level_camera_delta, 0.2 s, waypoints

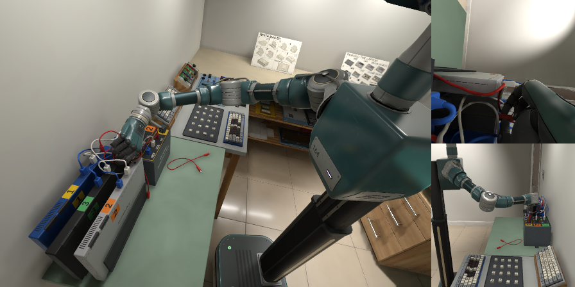R -232 496 404, -66 53 -53, 51 -20 -84, 0, tips 13 36 106, 19 55 108, 6 45 63, -10 43 56, -22 42 51. Base. Camera 716, 11 68 73, 99 -16 0

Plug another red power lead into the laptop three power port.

R501495500500500500501t506512494i503488493m500500500r500500500l501499501 B500500500
